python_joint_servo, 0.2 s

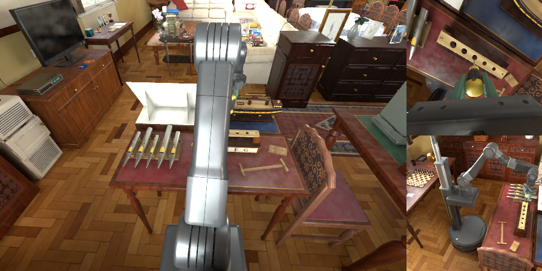R joints 7 47 54 0 78 -40, 677 -134 314, 0 1 -100, 55 -84 0, 31. Torso joints 509. Base. Head 0 43. Camera -84 -1 796, 73 0 -68, 0 -100 0
arm.servo_j([0.113, 0.823, 0.944, 0.007, 1.368, -0.692])
arm.gripper.move(0.031)
torso.move(0.509)
base.move(0.000, 0.000, 0.000)
head.move(0.000, 0.751)

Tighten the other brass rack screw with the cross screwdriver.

arm.servo_j([0.189, 0.844, 0.904, 0.003, 1.391, -1.233])
arm.gripper.move(0.023)
